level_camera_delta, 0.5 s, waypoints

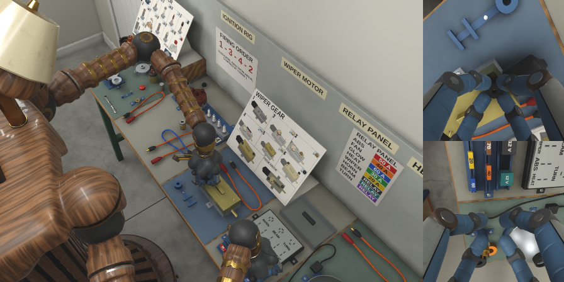R 142 1179 405, 24 97 -1, 96 -24 -17, 30, tips 0 -25 179, 25 0 179, 0 25 179, -25 0 179. L -37 1252 800, 0 100 0, -71 0 70, 19, tips 0 20 178, 18 0 178, 0 -19 178, -20 1 178. Base. Camera 1338, -1 78 62, 100 1 0

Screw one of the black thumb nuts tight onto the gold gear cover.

R500500500500500500501t500500500i499500500m499500500r499500500 L501498500500443500510t500506500i507500500m500494500r494500500 B500500500
